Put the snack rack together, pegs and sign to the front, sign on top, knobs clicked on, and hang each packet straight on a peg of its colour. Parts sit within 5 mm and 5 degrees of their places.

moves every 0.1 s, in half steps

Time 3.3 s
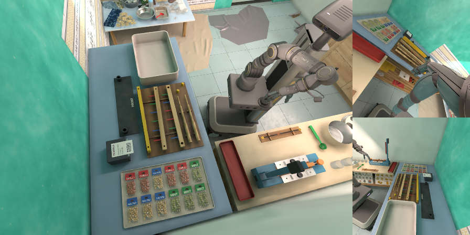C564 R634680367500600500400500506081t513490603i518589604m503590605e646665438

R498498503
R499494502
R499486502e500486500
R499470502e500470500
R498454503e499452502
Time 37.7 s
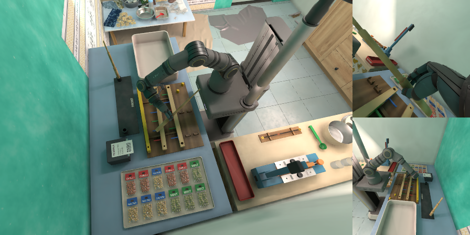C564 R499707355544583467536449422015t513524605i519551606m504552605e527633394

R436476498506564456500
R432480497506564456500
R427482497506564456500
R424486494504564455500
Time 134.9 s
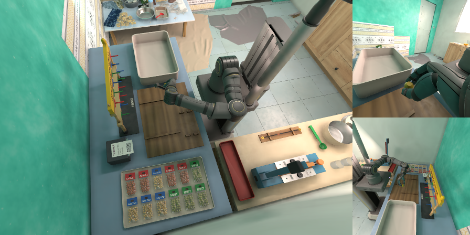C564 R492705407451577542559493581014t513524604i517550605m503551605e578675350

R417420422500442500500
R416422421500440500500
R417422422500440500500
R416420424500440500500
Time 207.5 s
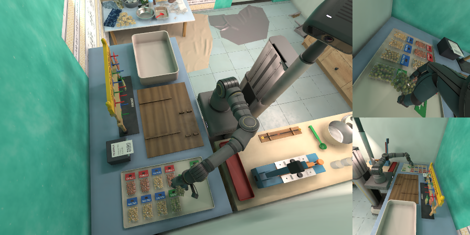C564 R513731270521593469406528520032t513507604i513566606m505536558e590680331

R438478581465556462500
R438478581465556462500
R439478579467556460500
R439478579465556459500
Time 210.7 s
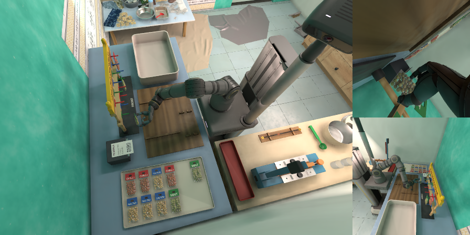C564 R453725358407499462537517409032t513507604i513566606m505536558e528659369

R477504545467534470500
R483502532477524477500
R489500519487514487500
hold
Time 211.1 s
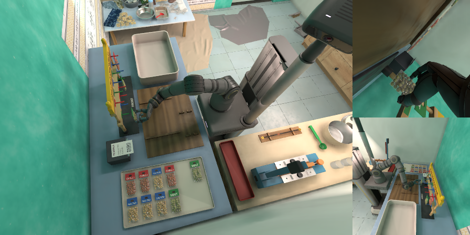C564 R450726364403507475525501403032t513507604i513566606m505536558e527658372

hold
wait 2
R498500499
R492500497500498500500e497508493
R486500493
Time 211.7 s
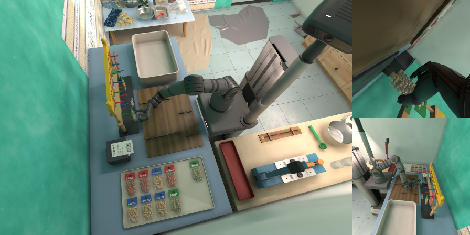C564 R449726364403507475525500403032t513507604i513566606m505536558e527658372

R477498491498496499500
R472498491499498497500
R468498493500498493500
R473500494502500489500
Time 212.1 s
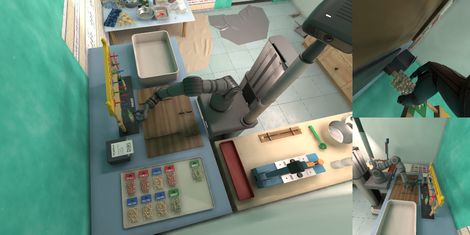C564 R445726362404509473527500404032t513507604i513566606m505536558e526660372

R478500497503500485500
R485502497502500487500
R491500499502500489500t501503500
R496500499t500501500i500499500
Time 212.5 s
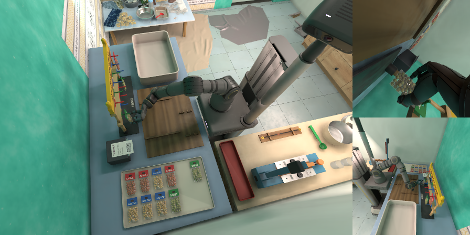C564 R443727362405516473527499404032t513507604i513566606m505536558e526660372

Rt500499500i500501500
Rt500499500i500502500
Rt500498500i500502500
Rt500497500i500503500
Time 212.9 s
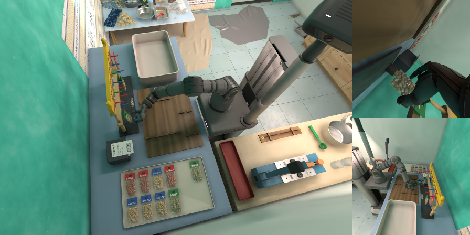C564 R443727362405517474527499404034t513505604i513568606m505536558e526660372

Rt500496500i500506500m500500501
Rt500498500i500506500m500500502
Rt499500500m500500503
Rt500501500m500500503
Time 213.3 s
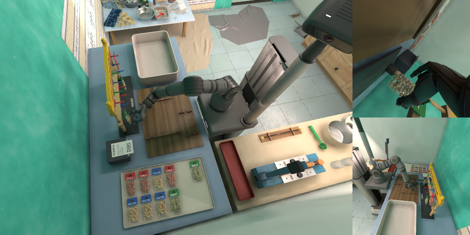C564 R443727362405517474527499404040t513503604i513574606m505536561e526660372

hold
hold
hold
hold
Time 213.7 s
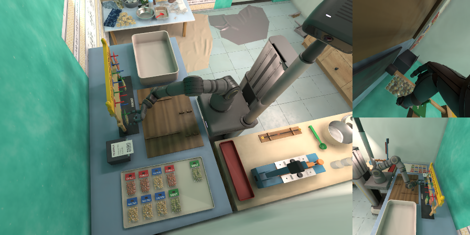C564 R443727362405517474527499404039t513504604i513575606m505536562e526660372

hold
hold
hold
hold
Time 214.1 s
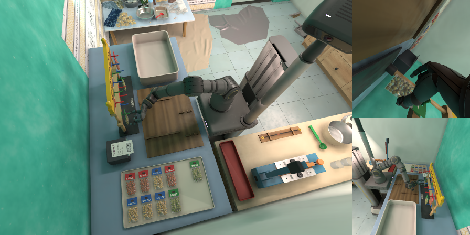C564 R443727362405517474527499404039t513504604i513575606m505536562e526660372

hold
hold
hold
hold
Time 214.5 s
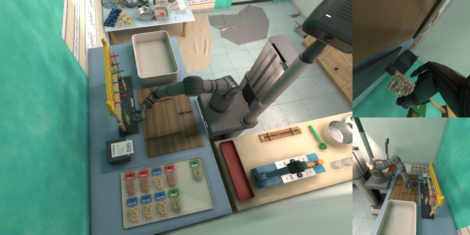C564 R443727362405517474527499404039t513504604i513575606m505536562e526660372

hold
hold
hold
hold
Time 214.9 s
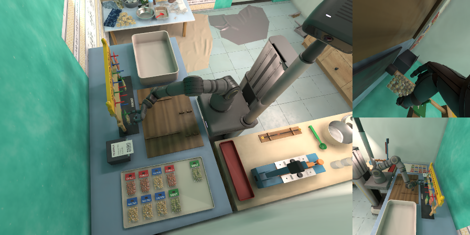C564 R443727362405517474527499404039t513504604i513575606m505536562e526660372

hold
hold
hold
hold
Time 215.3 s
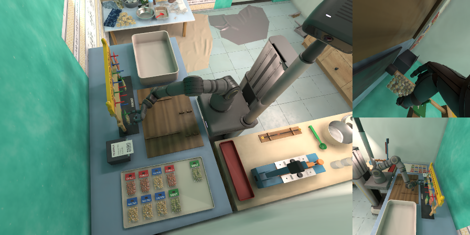C564 R443727362405517474527499404039t513504604i513575606m505536562e526660372

hold
hold
hold
R512498503
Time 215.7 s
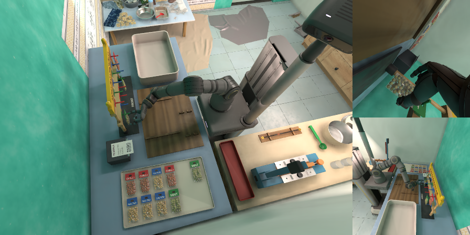C564 R443727362405517474527499404039t513504604i513575606m505536562e526660372

R525496505499500497500
R541492496496506492500
R551492479491514482500t500501500i500499500
R549494442484528467500t500504500i500497500
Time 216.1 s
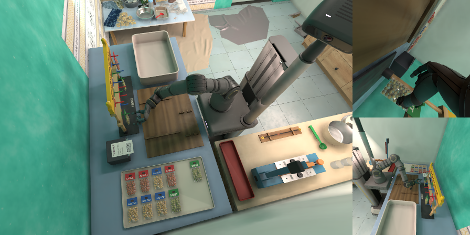C564 R449726360405521477522495403038t513504604i513574606m505536562e529656371

R542498410477540453500t500501500i500499500
R534502385471550444500t500504500i500497500
R531506376468554437500t500499500i500501500
R528506374466556436500
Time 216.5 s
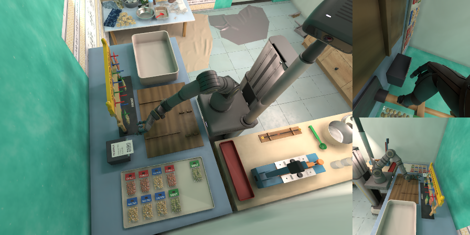C564 R455727343412547497492478403035t513506604i513573606m505536562e541646367

R528506374466554436500
R526506373465554435500
R524508372463554436500
R522510372461554437500
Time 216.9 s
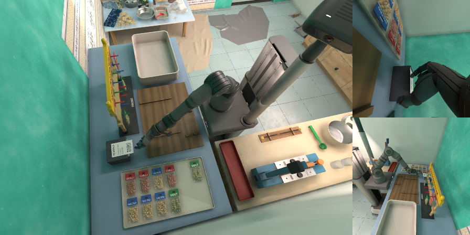C564 R459729323435576508454470417037t513505604i513574606m505536562e549642363

R520512371458552437500
R518514370455552438500
R517516369454552440500
R516518366453550441500
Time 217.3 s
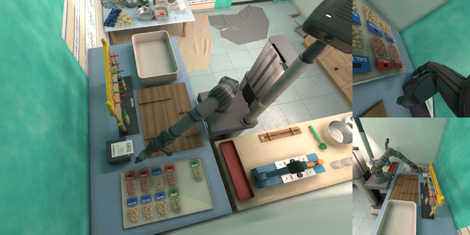C564 R463732303467594502423474442037t513505604i513574606m505536562e553649352

R515516365452550443500e525598413
R515516368452548446500e508602431
R514516376454546450500
R513516402465538459500
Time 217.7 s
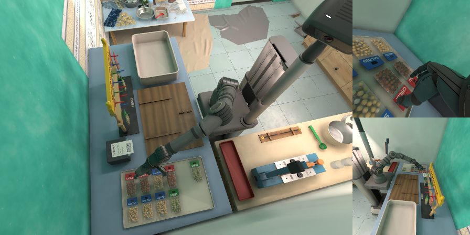C564 R466735281494598483405489470037t513505604i513574606m505536562e556665339

R510512432474528470500
R504506462485516483500
R502502482491508492500
hold
